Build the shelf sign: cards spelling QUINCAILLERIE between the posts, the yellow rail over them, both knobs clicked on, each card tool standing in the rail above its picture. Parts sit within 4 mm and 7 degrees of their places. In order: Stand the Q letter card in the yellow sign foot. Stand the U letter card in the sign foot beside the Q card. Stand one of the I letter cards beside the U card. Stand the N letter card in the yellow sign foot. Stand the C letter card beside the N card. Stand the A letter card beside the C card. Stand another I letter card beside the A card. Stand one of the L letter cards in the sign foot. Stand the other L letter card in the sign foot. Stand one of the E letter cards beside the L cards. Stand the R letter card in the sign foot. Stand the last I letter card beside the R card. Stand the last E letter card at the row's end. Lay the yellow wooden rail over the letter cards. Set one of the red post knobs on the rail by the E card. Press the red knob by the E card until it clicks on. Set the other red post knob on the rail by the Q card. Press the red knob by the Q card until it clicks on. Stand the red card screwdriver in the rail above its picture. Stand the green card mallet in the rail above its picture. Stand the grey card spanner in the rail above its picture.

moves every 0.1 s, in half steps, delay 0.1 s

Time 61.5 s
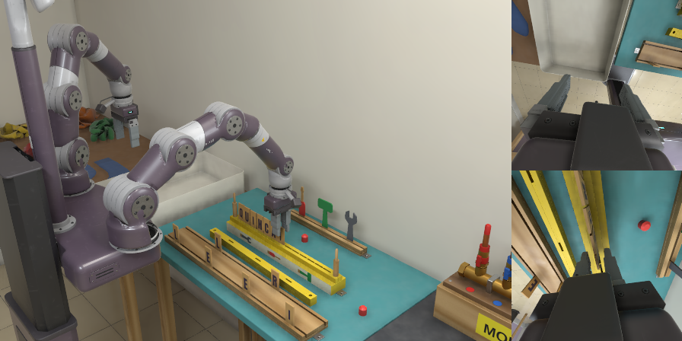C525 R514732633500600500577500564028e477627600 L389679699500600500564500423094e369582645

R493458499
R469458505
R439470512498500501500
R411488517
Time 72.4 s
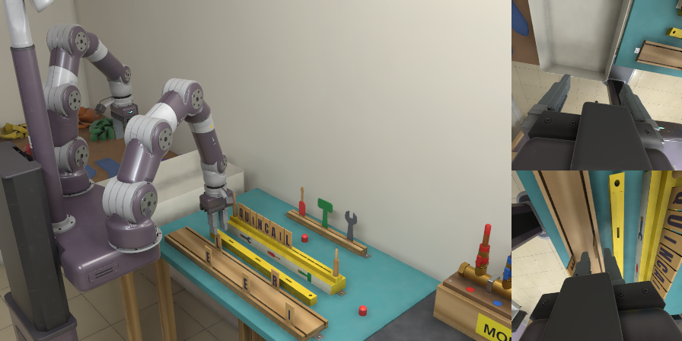C525 R465731635500600499576500565028e451612607 L388679699500600500564500423094e369582646

hold
hold
hold
hold
R499514498
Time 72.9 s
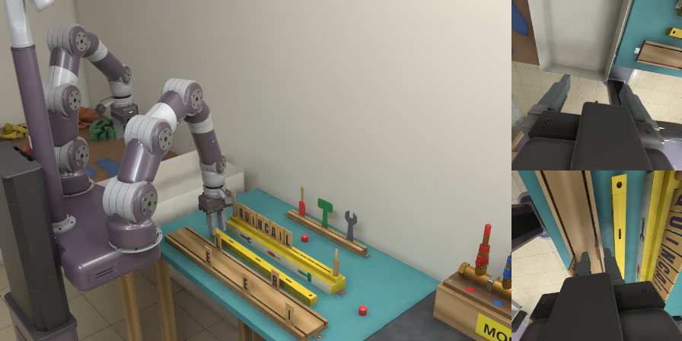C525 R465731635500600500576500565028e450612607 L388679699500600500564500423094e369582646

R499530498
R499532498
R499524498
R499516498
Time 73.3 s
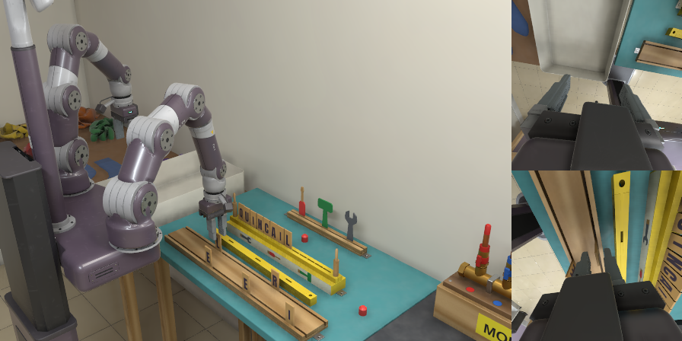C525 R465737636500600499576501565028e452616609 L389679699500600500564500423094e369582646

R499508498
hold
hold
R501500497500500500472
hold
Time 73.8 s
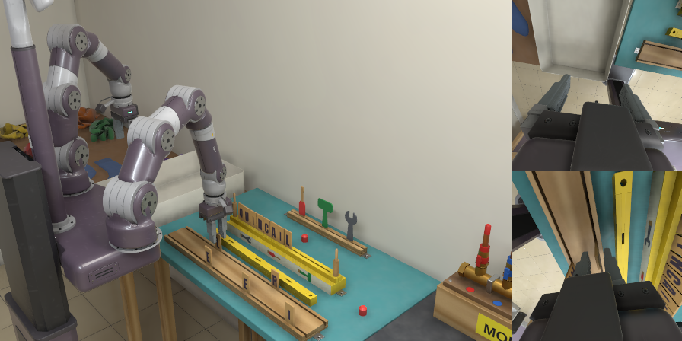C525 R465738636500600500576500565028e452618610 L388679699500600500564500423094e369582646

hold
hold
R498494496
R498474496
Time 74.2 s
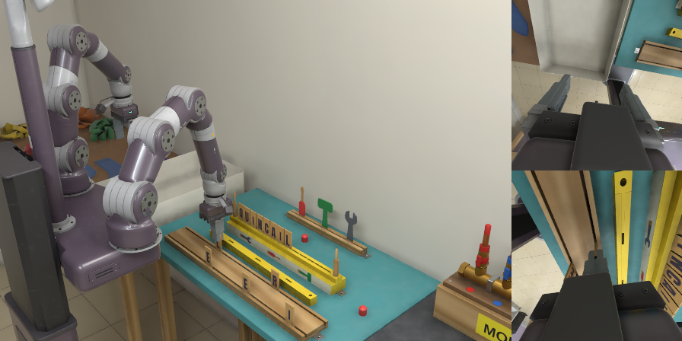C525 R465739636500600499576500565003e452618610 L388679699500600500564500423094e369582646

R501448497
R508420494
R520406487
R548418474503500501500
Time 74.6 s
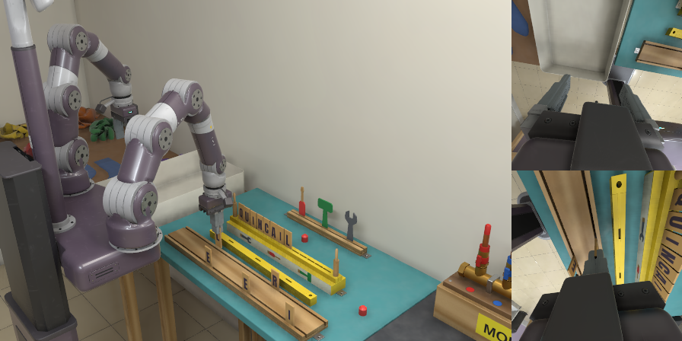C525 R465729635500600500576500565003e450610606 L388679699500600500564500423094e369582646

R576444464504500500500
R596472455
R603492452504500498500
R603502452
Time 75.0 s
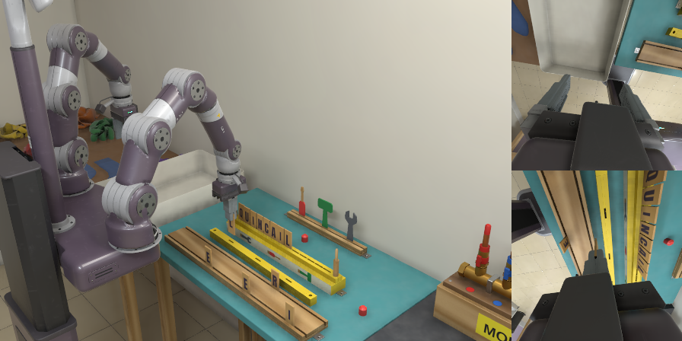C525 R479717629499600502576499565003e455603595 L388679699500600500564500423094e369582646

R605502451505500496500
R604502449505500496500
R605504451505500498500
R604506463505500498500
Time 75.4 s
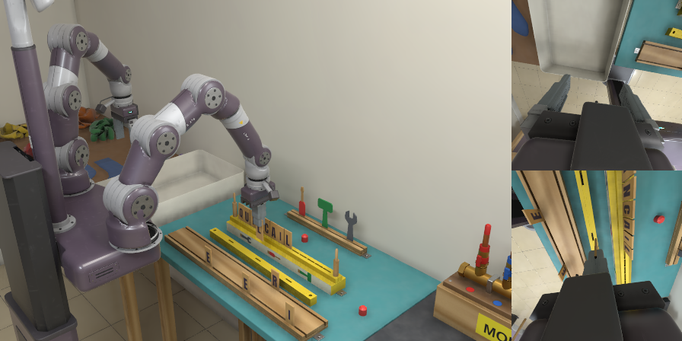C525 R500717620500600506576496565003e467605588 L389679699500600500564500423094e369582646

R601508477505500498500
R582518503505500498500
R561528523505500498500
R533534525505500496500
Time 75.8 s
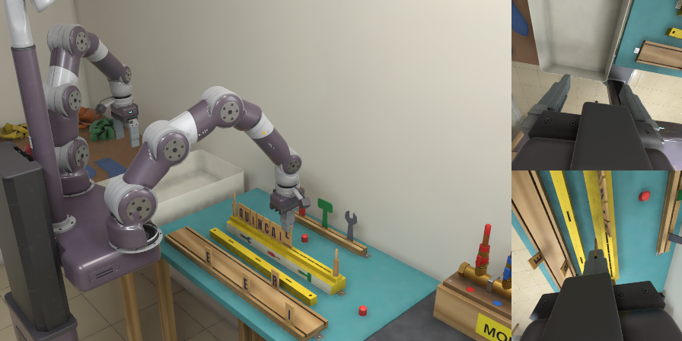C525 R520719616500599510576494564003e478613584 L389679699500600500564500423094e369582646

R514534516
R501526506504500498500
R498514501
R499506498
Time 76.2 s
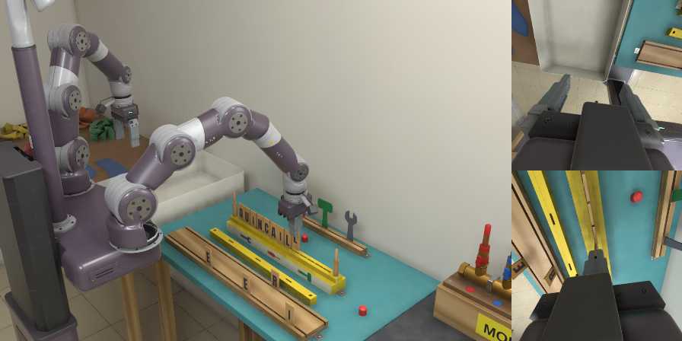C525 R525726620501599512576491564003e481620587 L389679699500600500564500423094e369582645

hold
hold
hold
hold
R499502498
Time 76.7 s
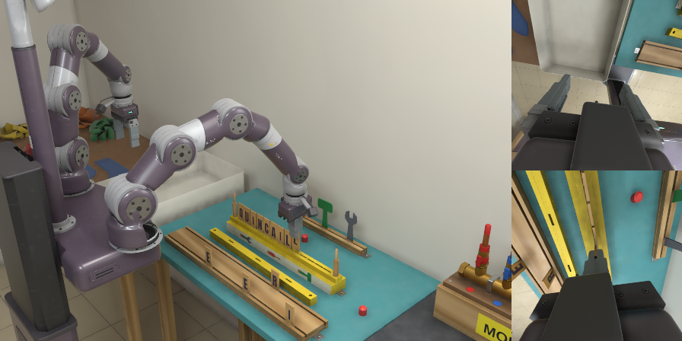C525 R525727620501599513576491564003e482621587 L389679699500600500564500423094e369582645

R499508498
R497508499
R497506497
R492504492
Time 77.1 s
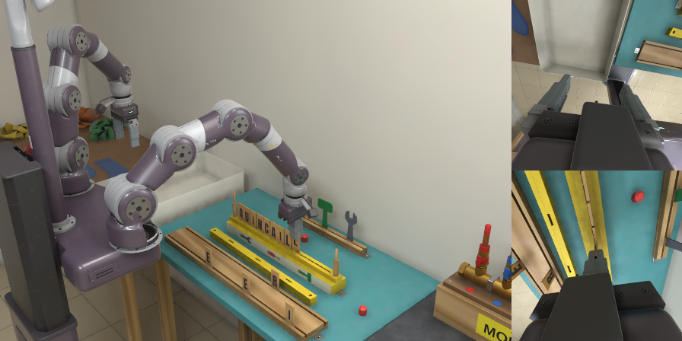C525 R525728619502599513576491564003e482621587 L389679699500600500564500423094e369582645

R489504490
R496504491
R504502494
R505504496496500502500
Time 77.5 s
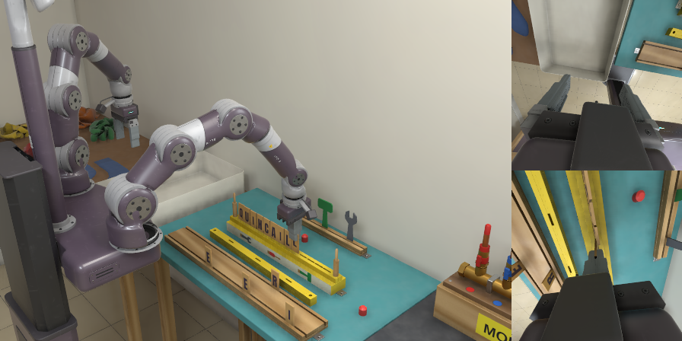C525 R524729619502599514576490564003e482621586 L389679699500600500564500423094e369582646

R502508499493500499500
R501516506483500501500
R500520511475502502500
R500516509481502502500
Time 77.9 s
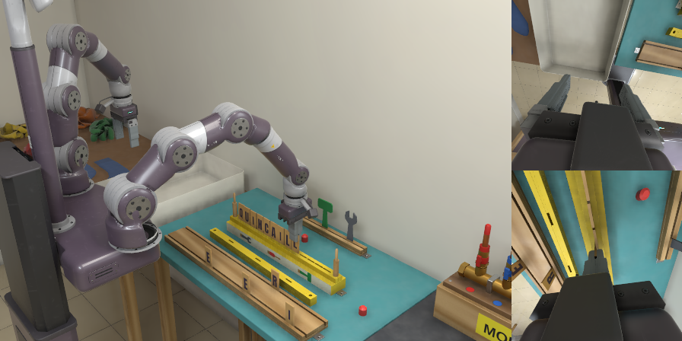C525 R525731620500600505576497565003e483624589 L388679699500600500564500423094e369582645

hold
hold
hold
R499498498500500500525
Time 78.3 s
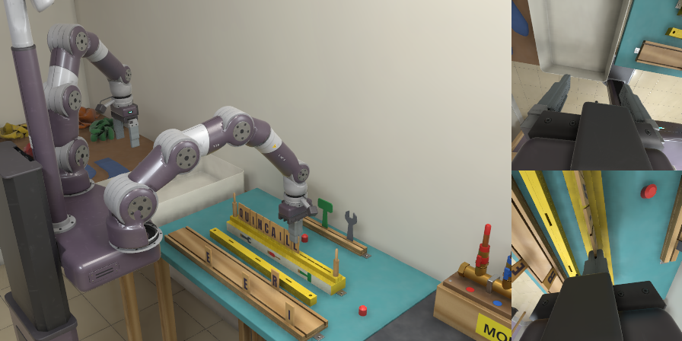C525 R525732621500600499577500564003e483628592 L389679699500600500564500423094e369582645

hold
hold
hold
R497494499
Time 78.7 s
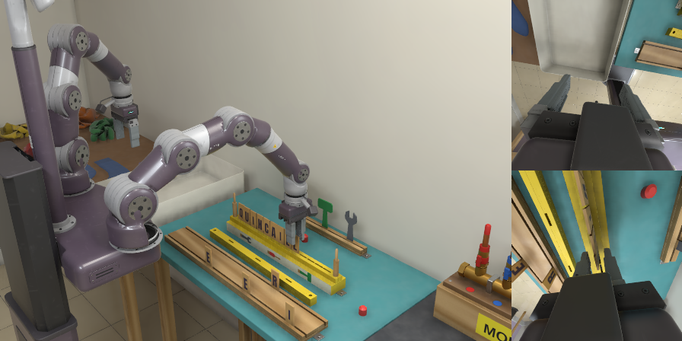C525 R525732621500600499577501564028e483628592 L389679699500600500564500423094e369582645

R497478499
R495460498
R477458497
R452470495
